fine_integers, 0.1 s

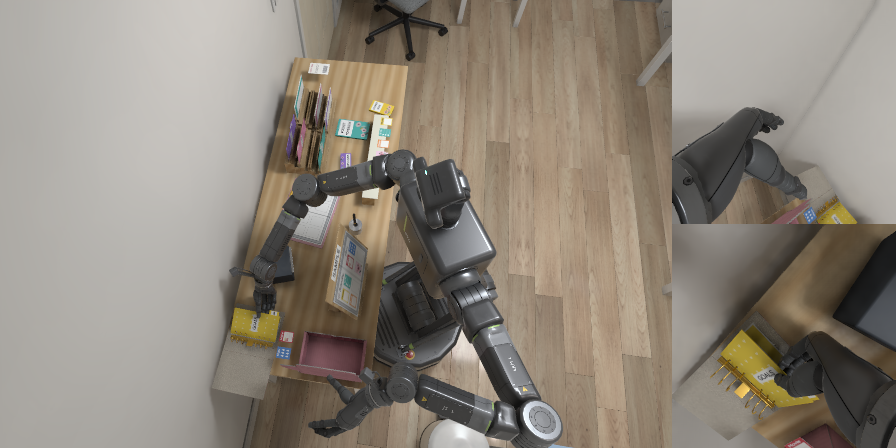R 611 -71 41, 39 77 -50, -9 -51 -86, 0, tips 15 40 124, 21 55 126, 3 52 124, -13 50 121, -27 50 109. L 464 325 465, 62 -54 -58, -64 -77 2, 96, tips 15 12 123, 21 -106 124, 4 -106 125, -13 -107 122, -28 -104 102. Base. Camera 385 420 1705, -8 -40 -91, -94 33 -6
61144,-7071,4060,-20876,3337,-3752,0,1550,4001,12421,2062,5533,12564,284,5237,12438,-1279,5020,12123,-2682,4979,10895,46444,32458,46478,23800,-8487,12183,9600,1504,1198,12309,2111,-10563,12424,399,-10618,12530,-1256,-10691,12153,-2812,-10438,10222,0,0,0

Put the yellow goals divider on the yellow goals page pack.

61140,-7063,4075,-20879,3333,-3754,150,1463,3978,12419,1962,5733,12564,284,5537,12438,-1288,5270,12149,-2690,5206,10896,46450,32484,46472,23803,-8492,12185,9600,1502,1195,12310,2112,-10562,12425,399,-10616,12531,-1258,-10692,12153,-2813,-10436,10223,24,2,-1
